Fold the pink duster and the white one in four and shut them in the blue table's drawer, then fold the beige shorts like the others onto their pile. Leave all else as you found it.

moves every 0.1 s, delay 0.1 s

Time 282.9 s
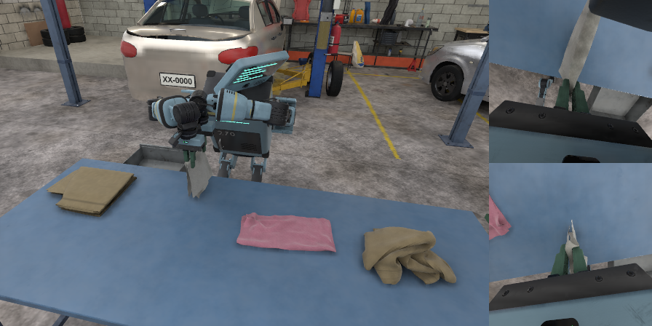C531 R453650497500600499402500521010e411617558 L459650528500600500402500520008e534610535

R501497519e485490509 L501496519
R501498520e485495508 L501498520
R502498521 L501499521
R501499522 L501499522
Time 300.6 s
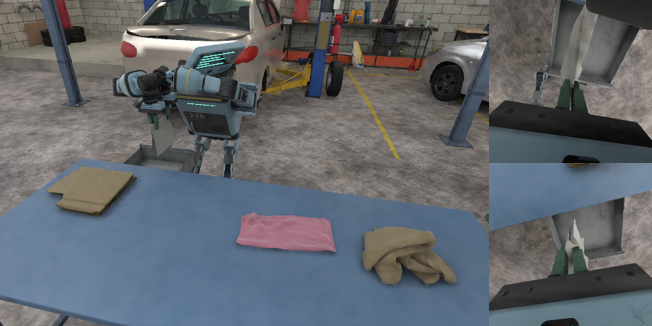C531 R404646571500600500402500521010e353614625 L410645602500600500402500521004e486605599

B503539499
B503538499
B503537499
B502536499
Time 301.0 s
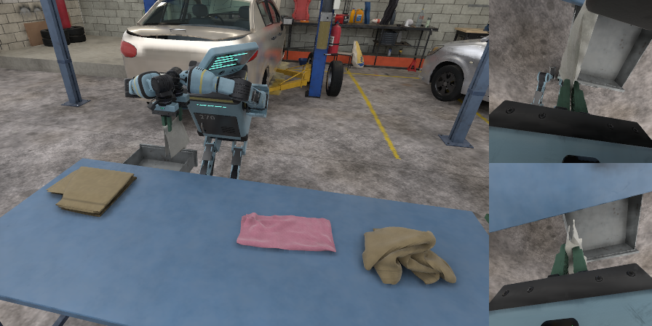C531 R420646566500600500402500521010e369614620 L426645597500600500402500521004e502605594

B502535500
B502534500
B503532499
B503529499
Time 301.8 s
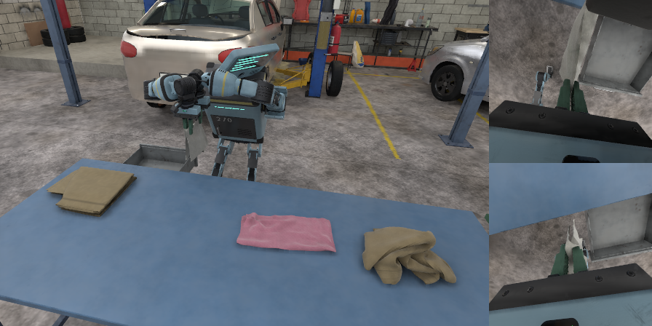C531 R442645560500600500402500522010e391614614 L449645591500600500402500521004e524605588

R499500500 B501514500
B501510500
B501506500
hold
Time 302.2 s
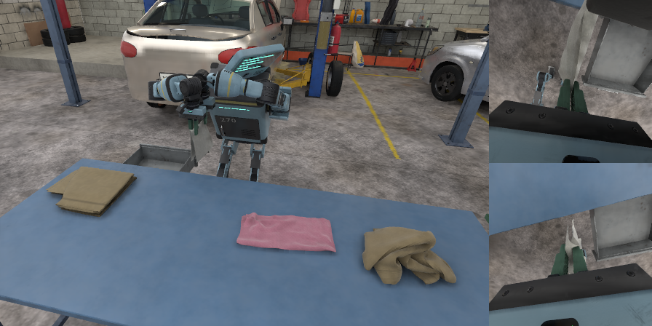C531 R448645558500600500402500521010e397614612 L455645589500600500402500521005e530605586

B504504500
B511509500
B518517500
B525523500
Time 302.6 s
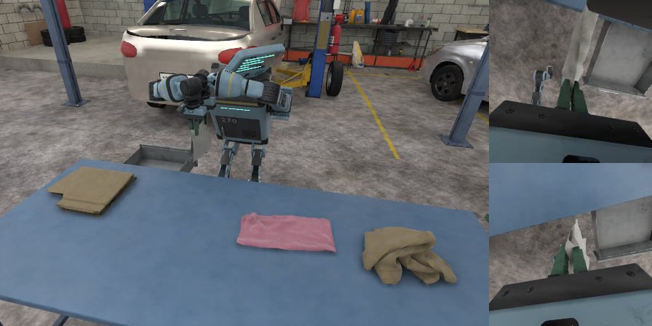C531 R450645554500600500402500522010e400614608 L457645585500600500402500521004e533605581

B531528501
B535531501
B537534500
B537534500
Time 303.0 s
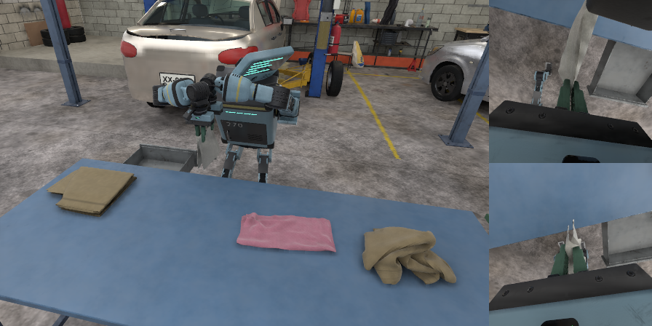C531 R459645539500600500402500521010e407614595 L466645570500600500402500521005e540605569

B536533501
B532530501
B528526500
B523521500
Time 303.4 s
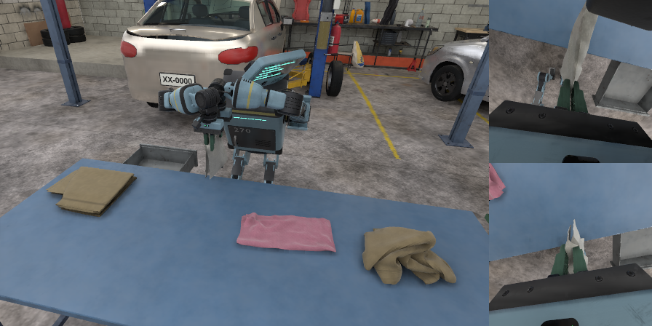C531 R471646519500600500402500521010e420614573 L477646550500600500402500521005e553605547

B516514500
B508507500
hold
hold
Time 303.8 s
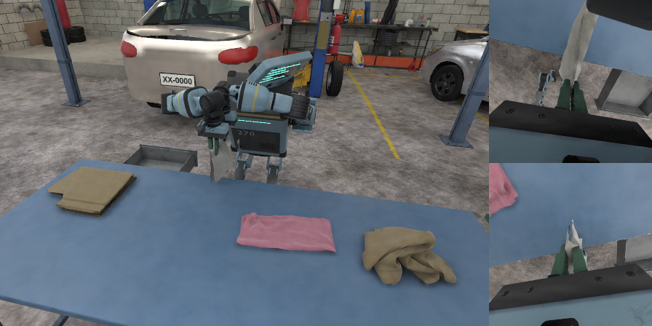C531 R474646514500600500402500521010e423614568 L480646545500600501402500521005e556605542

hold
hold
hold
hold
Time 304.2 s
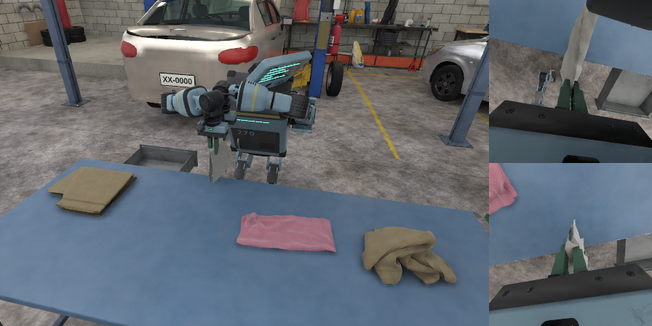C531 R473645514500600500402500521010e423614568 L480646546500600500402500521005e556605542

hold
hold
hold
hold
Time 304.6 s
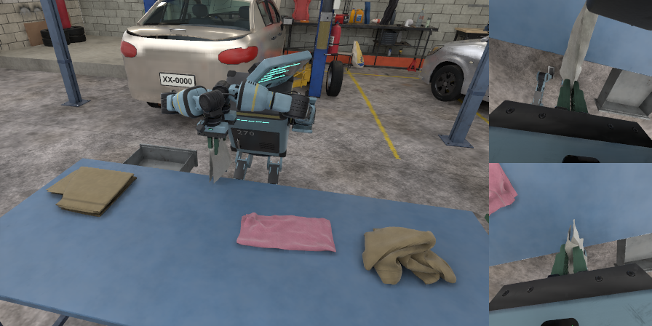C531 R473645514500600500402500521010e423614568 L480645546500600500402500521004e556605542

hold
hold
hold
hold
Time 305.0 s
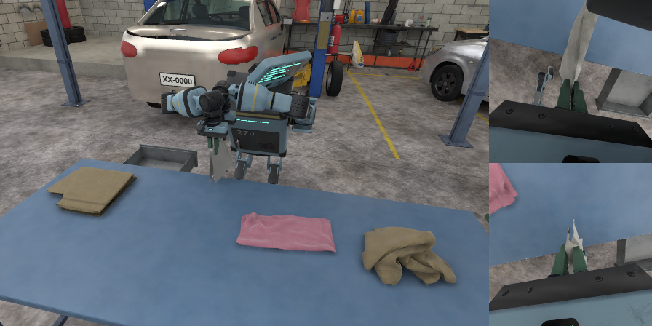C531 R473645514500600500402500521010e423614568 L480645546500600500402500521005e556605542

hold
hold
hold
R495504499e497497503 L494504500
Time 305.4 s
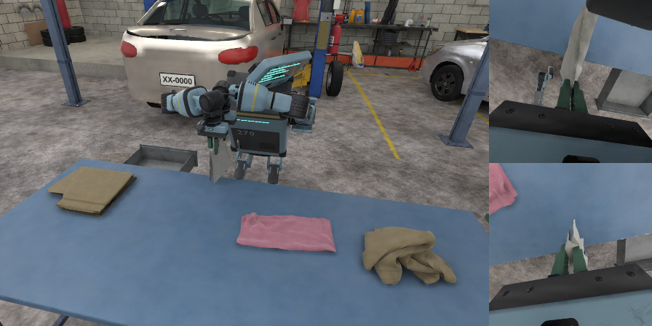C531 R473645514500600500402500521010e423614568 L480645546500600500402500521004e556605542

R489508499e492496507 L489508499
R486514500500499500500e489500507 L486514500500499500500
R486518501e488506505 L486518501
R490518502e489510503 L489518502
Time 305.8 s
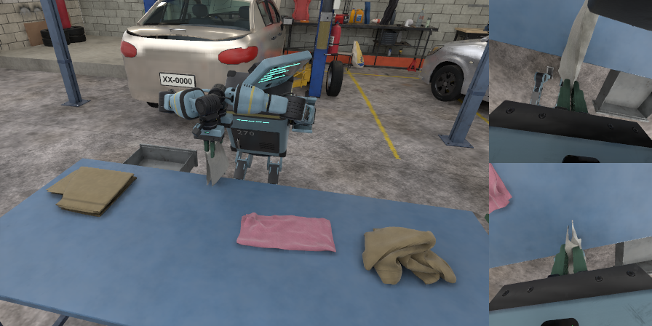C531 R468651514500600500402500520010e419614571 L475651545500600500402500520004e551608543

R494515501 L494515501
R499511500 L499511501
R502507500 L502508500
R505508499 L505508498
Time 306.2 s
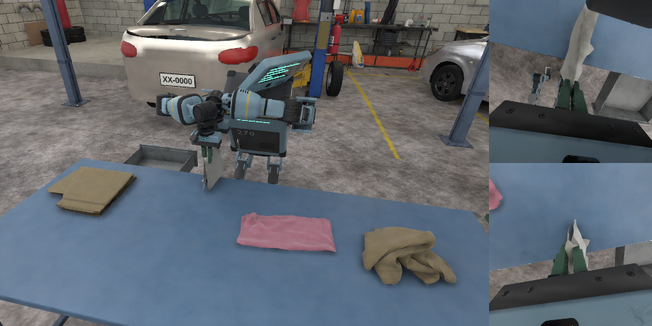C531 R467656514500600500402500520010e417617571 L474656545500600500402500520004e550610542

R509511498 L509511498
R513513496 L513512496
R516512495 L516511496
R515512496 L516512496
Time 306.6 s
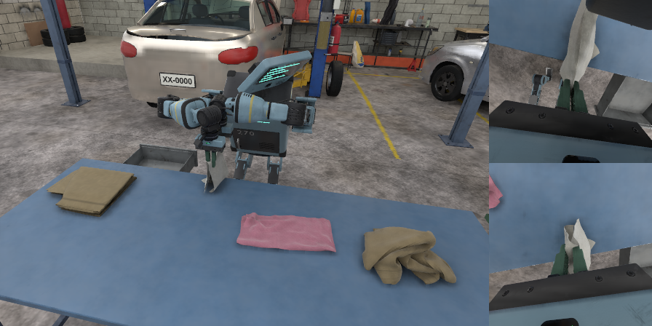C531 R471661513500600500402500520010e419619569 L478660544500600500402500520004e554612540

R514514497 L514514497
R511516497 L511516497
R508515498 L508515498
R505511499 L505511499
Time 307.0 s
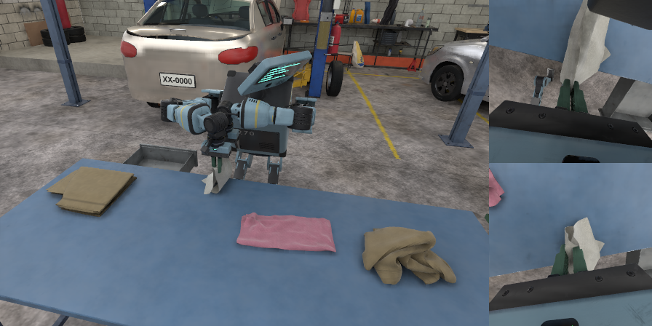C531 R477667512500600500402500520010e422621566 L483667543500600500402500520004e560615536

R503507499 L503507499
hold
R500501500
L500500500
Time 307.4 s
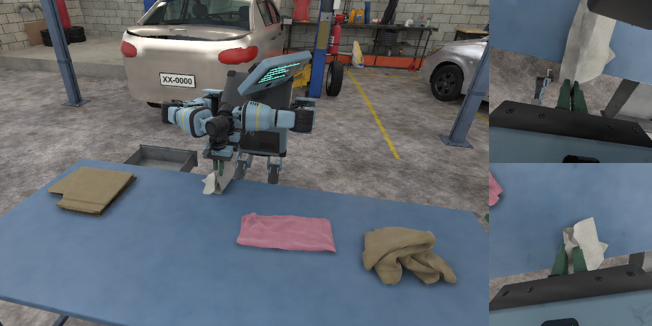C531 R478669512500600500402500520010e423623565 L485669543500600500402500520004e561617535

Le500497501
hold
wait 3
L500500501
hold
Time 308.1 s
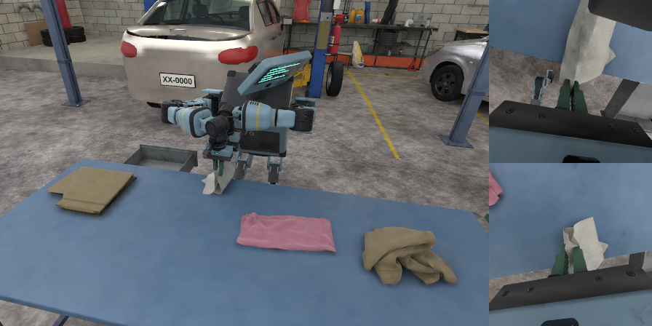C531 R478669512500600500402500520010e423623565 L485669543500600500402500520004e561616535

hold
hold
B500502500
B499508500
L500500500 B499516500
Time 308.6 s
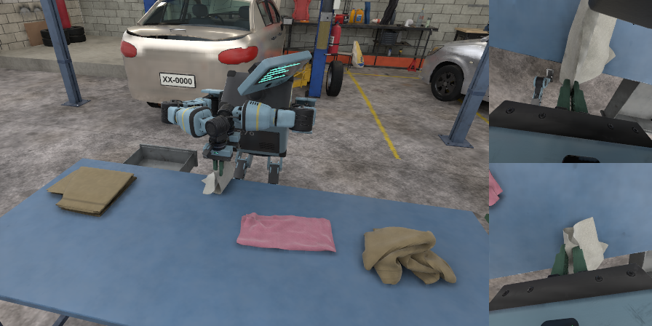C531 R478669512500600500402500520010e423623565 L485669543500600500402500520004e562616535

B500523500
B500528500
B500530500
B500529500
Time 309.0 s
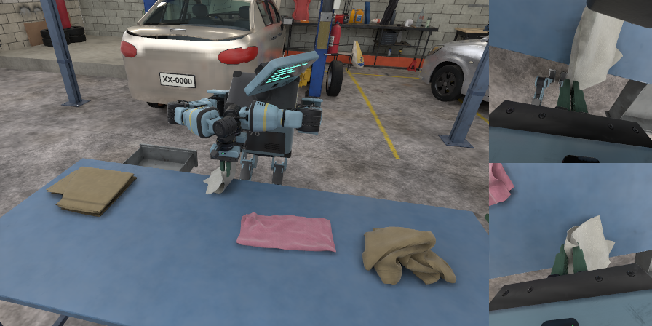C531 R489669510500600500402500520010e435623563 L495669541500600500402500520004e573616533

B500524500
B500517500
B500508500
hold
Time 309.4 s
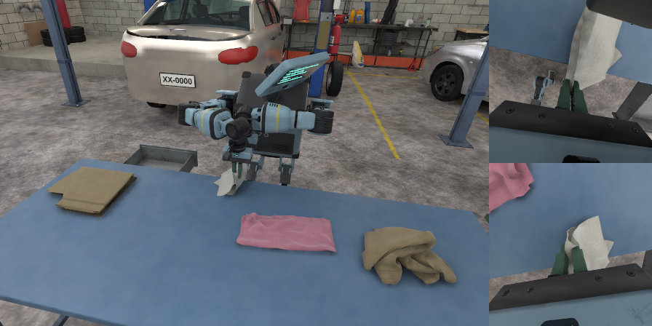C531 R498669508499600500402499520010e443623561 L505669539500600500402500520004e581616531

hold
B500500500
hold
hold
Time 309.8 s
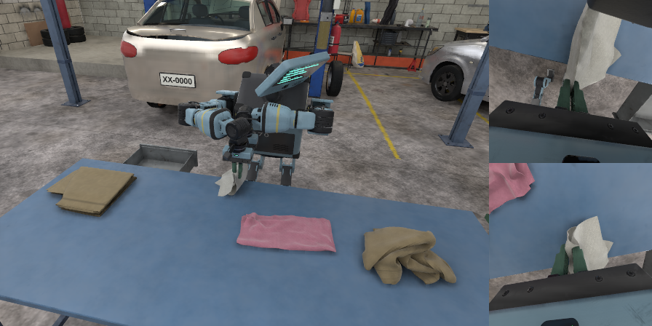C531 R498669508500600500402500520010e443623561 L504669539500600500402500520004e581616531

hold
hold
Re500503499
Re500511497
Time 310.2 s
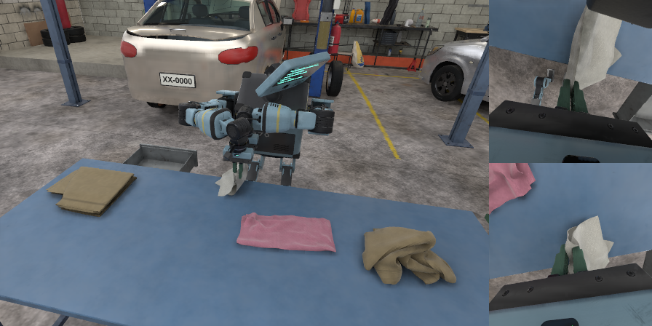C531 R498669508500600500402500520010e443623561 L504669539500600500402500520004e581616531

Re500514496
R500501500e500512497
R502501500500500501500e504506498 L502501499500500501500
R505504500501500503500 L505504499501500502500
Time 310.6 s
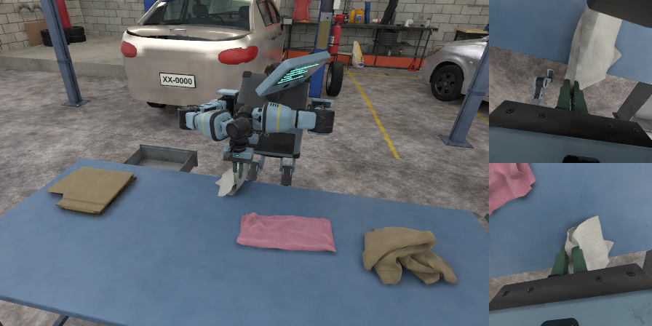C531 R498669508500600500402500520010e443628560 L504670539500600500402500520004e582617531

R508506498501500504500 L508505498501500504500
R511509497501500506500 L511509497501500506500
R514512497502500508500 L513512497502500508500
R515513496502500510500 L515513497503500510500
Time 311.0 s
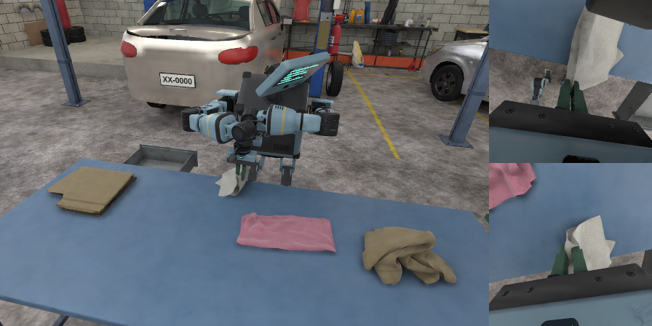C531 R501672508494600501402494520010e448628558 L508672539494600501402494520005e588619529

R515514496502500510500e529505488 L515514496503500510500
R514514497503500510500e528507490 L514514496503500510500
R512514497503500510500 L513514497503500510500
R512513497502500511500 L513514497503500510500e533516497
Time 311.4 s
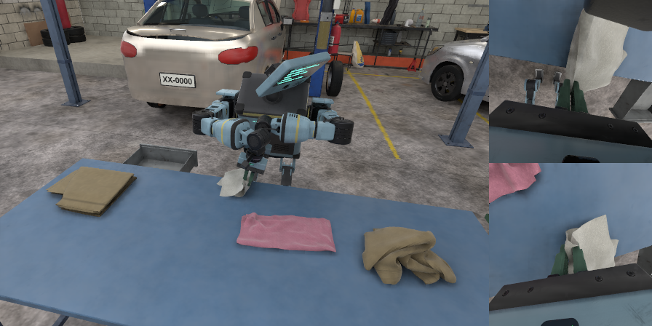C531 R508678506479598504404479520010e460630554 L514678537479598504404479520005e602626526

R512513496502500510500 L512514497503500510500
R512514497502500510500 L512514497502500510500
R512514497503499510500 L512515497502500510500
R512512497502499510500 L511513497503500510500
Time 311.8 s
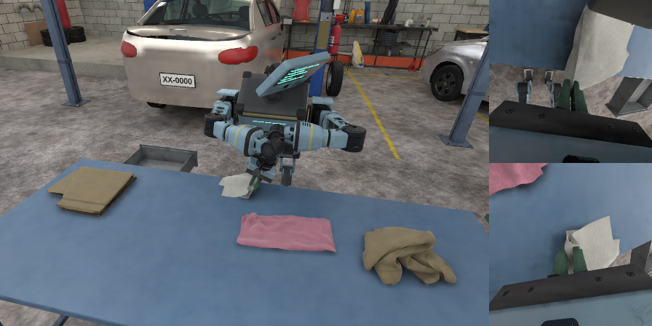C531 R514685505462592508410462519010e477633551 L520685536463593508409462519004e619636526

R510511497502500508500 L510511498503500508500
R507509498501500506500 L508508498502500506500
R504505498501500504500 L505505499501500504500
R503503499e509508499 L502503499500499503500
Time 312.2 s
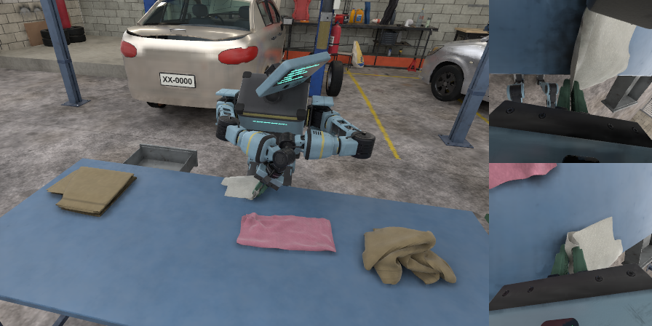C531 R517689504452587509414451518010e488635551 L524689535453588510414452518004e628641528

R502502500500500501500 L501502500
R500501500 L501501500500500500500
hold
hold
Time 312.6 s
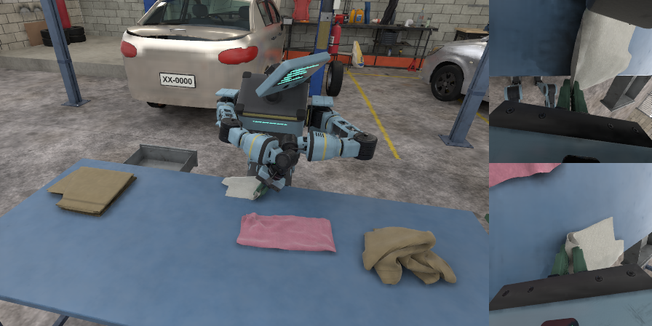C531 R518689504451587510415450518010e488637551 L524689535451587510415450518004e629642529

hold
hold
L500500499
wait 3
R500500500500500500510 L500500500500500500509
R500500500500500500503
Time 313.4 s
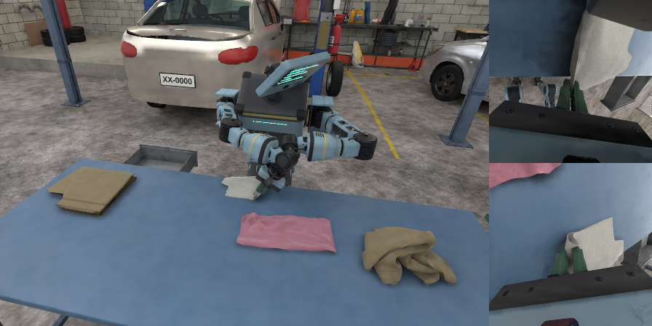C531 R518689504451587510415450518010e488637551 L524689535451587510415450518004e629642529

R500500500500500500512 L500500500500500500515
hold
hold
hold
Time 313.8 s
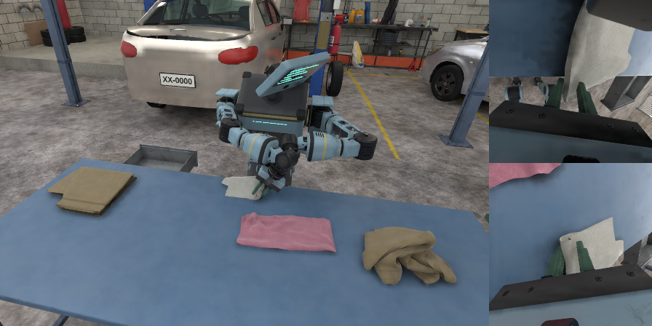C531 R518689504451587510415450518026e488637551 L524689535451587510415450518026e629642529

hold
R501498500500500499500 L502497499
R504495499500500497503 L505492499500500500504
R507489498499500494500 L509485498
R510483497497500491506e493484501 L512478497500501500504
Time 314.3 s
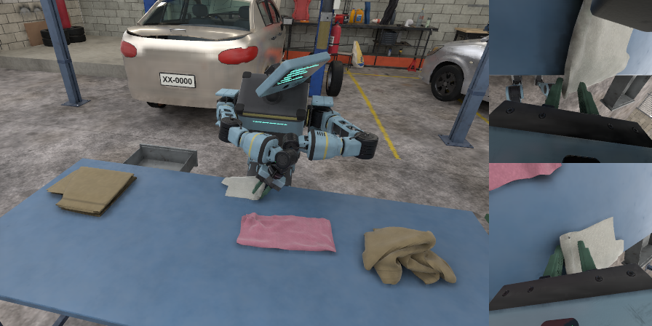C531 R519688504454588510414453518029e488637551 L526687535451587510415450518030e630641529

R509478498497497489500e486475503 L514476496496505498500
R506474499497493487504e479472504 L515478496491509495503e503489502
R501473500497489486500e472477505 L513480496489512493500e498478502
R498475500497487487504 L512484496489513493504e498474502
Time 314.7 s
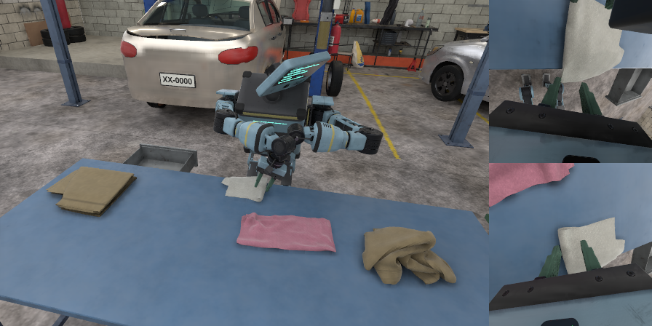C531 R522676503472596502405472510038e479625552 L533676533458590506415458532037e633634531

R497482502497485490500 L511487497488513493500e496480502
R496488502496484494503 L509489497488514493500
R493494502495483498500 L507493497488514493500
R490494502494483500503 L506494496487513495505
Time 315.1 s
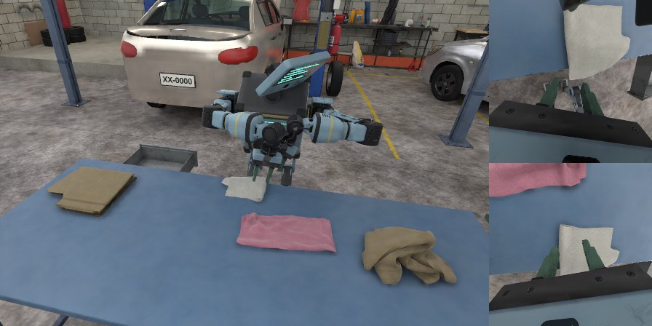C531 R520671504482598491403481488045e467621554 L537671532469595497420475555041e631627531

R489495504494483500500 L506495496487513495500
R489496505493483500503 L506495495487513495503
R488496505493482500500 L504496495487514495500
R488496506494482501503 L504496494487514496503
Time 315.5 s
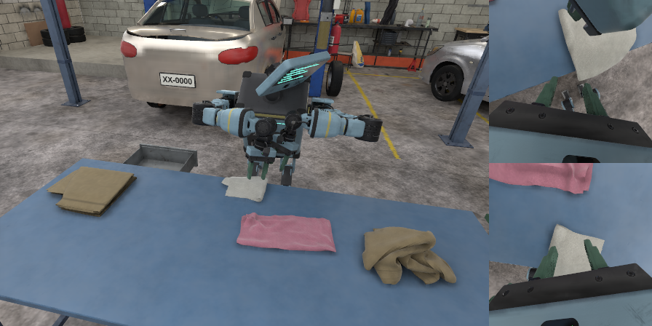C531 R515668506487596477409479465051e456620557 L539669530475595484432494573049e630623531

R487497506494483501500 L504496494487513496500
R488498507493483501503 L503497494487513496503
R489498507493482500500 L502497494488513495500
R489498507494482500503 L502497493488513495503e498493502
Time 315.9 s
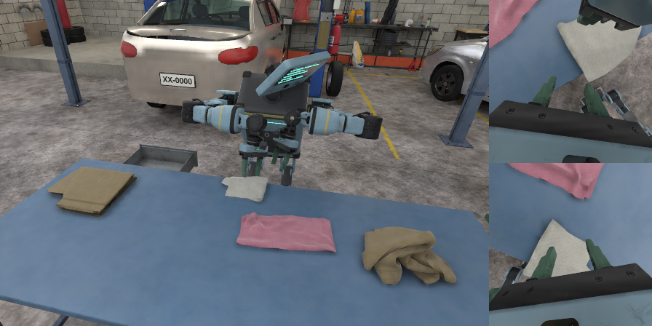C531 R510667508492594466419474447057e447620560 L541668528477593473446511584055e630621532

R490498507494483501500 L501498493487514495500e501492502
R492498507493483502500 L501498493487514496503
R493499507492484504500 L500498493487513496500
R493501508491486507504 L500498493487512495500
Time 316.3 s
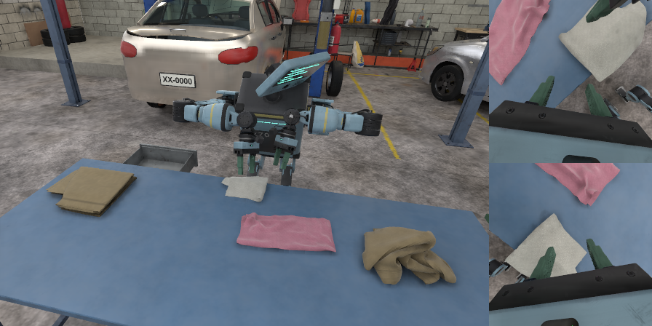C531 R506667511501589454438464430060e434622567 L541667525477588458468534589061e630618533

R493502508490487509500 L498499492486512494500
R494502508489488509500 L497501491486511494505
R494503509489488509500 L496503490486511493500
R495504510490487509504 L495503489486511493500
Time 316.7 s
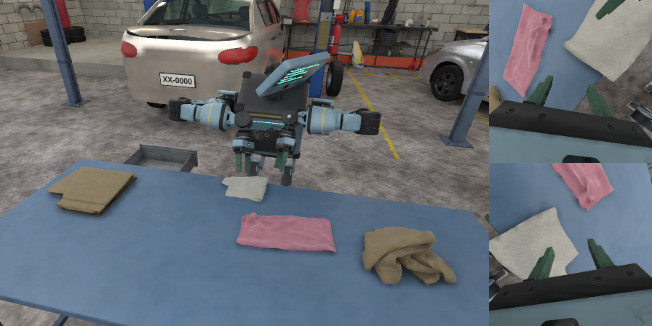C531 R503667515501580439458445428064e429622571 L541667521478580445488554583066e627617532

R496505510490487509500e490499510 L494504488486510493500
R497505510490488509500 L493506487486509493504
R498505510491489508500 L493506488487509494500e490497499
R498505508493491506500 L494505490490507495500e492498499
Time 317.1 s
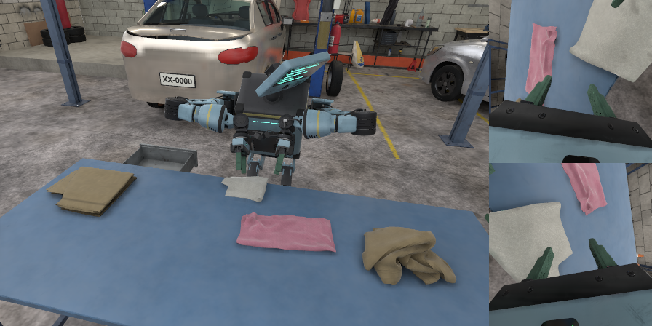C531 R501669519504570428479430431068e424622575 L538670515478571433507570572070e623617531

R499503506495494504500 L496503494493505497500
R499502504497496503500 L497502496495503498500
hold
hold
